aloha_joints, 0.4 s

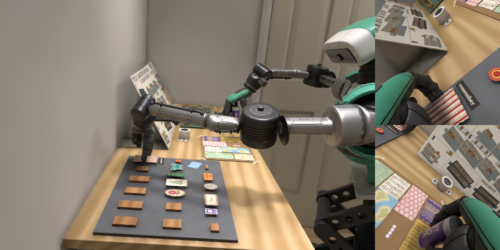R joints 114 58 -92 117 -103 66 -140, 527 -137 93, -6 -2 -100, 92 39 -6, 24, tips 15 25 124, 24 65 125, 7 64 125, -10 43 56, -22 42 51. L joints 96 27 -71 30 106 -73 -72, 724 250 23, 9 3 -100, -39 92 -1, 57, tips 15 -8 124, 24 -82 125, 6 -79 126, -10 -40 65, -21 -39 59. Torso joints 157. Base. Camera 220 1129 440, 36 -89 -28, -92 -39 6
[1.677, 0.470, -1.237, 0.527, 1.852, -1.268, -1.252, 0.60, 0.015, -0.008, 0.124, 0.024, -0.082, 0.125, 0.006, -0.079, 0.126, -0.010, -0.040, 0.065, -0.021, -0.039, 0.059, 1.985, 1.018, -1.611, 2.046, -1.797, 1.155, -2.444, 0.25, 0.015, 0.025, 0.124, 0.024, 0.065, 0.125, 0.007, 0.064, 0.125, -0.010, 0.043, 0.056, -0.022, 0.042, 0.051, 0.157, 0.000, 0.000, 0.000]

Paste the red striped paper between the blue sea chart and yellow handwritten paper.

[1.678, 0.477, -1.235, 0.539, 1.852, -1.269, -1.246, 0.56, 0.015, -0.010, 0.124, 0.024, -0.081, 0.125, 0.006, -0.077, 0.126, -0.010, -0.040, 0.065, -0.021, -0.039, 0.059, 1.985, 1.018, -1.611, 2.046, -1.797, 1.156, -2.444, 0.09, 0.016, 0.038, 0.121, 0.022, 0.057, 0.123, 0.007, 0.059, 0.124, -0.010, 0.043, 0.056, -0.022, 0.042, 0.052, 0.157, 0.000, 0.000, 0.000]
